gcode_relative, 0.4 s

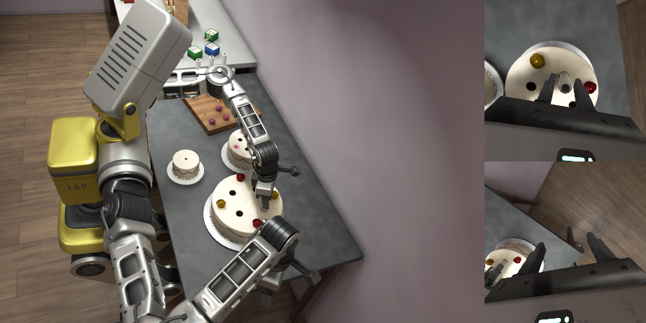R 360 -404 269, 12 -8 -99, -57 -82 0, 80. L 464 -95 148, 18 -10 -98, -45 -89 0, 35. Base. Camera 105 -681 1062, 26 62 -74, 96 -23 14

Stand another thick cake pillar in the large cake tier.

T2 G91 G1 X-2.1 Y16.9 Z43.0 A0.0 B0.0 C0.4 S34.8
